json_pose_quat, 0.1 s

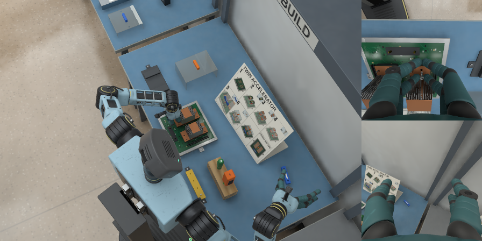R 415 -351 1465, 92 11 -37, 20 -96 21, 112, tips 19 -66 131, 19 66 131, -19 66 131, -19 -66 131. L 383 321 935, 0 0 -100, 25 97 0, 0, tips 19 7 131, 19 -7 131, -19 -11 131, -19 11 131. Base. Camera -147 -396 2907, 26 32 -91, 77 -64 -1
{"right": {"position": [0.415, -0.351, 1.465], "rotation": [0.031, 0.814, 0.145, 0.562], "gripper": 0.112, "thumb": [0.019, -0.066, 0.131], "index": [0.019, 0.066, 0.131], "middle": [-0.019, 0.066, 0.131], "ring": [-0.019, -0.066, 0.131]}, "left": {"position": [0.383, 0.321, 0.935], "rotation": [0.001, -0.128, -0.992, 0.002], "gripper": 0.000, "thumb": [0.019, 0.007, 0.131], "index": [0.019, -0.007, 0.131], "middle": [-0.019, -0.011, 0.131], "ring": [-0.019, 0.011, 0.131]}, "base": [0.000, 0.000, 0.000]}

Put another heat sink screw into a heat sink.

{"left": {"position": [0.383, 0.321, 0.929], "rotation": [0.000, -0.128, -0.992, 0.003], "middle": [-0.019, -0.007, 0.130], "ring": [-0.019, 0.008, 0.131]}}
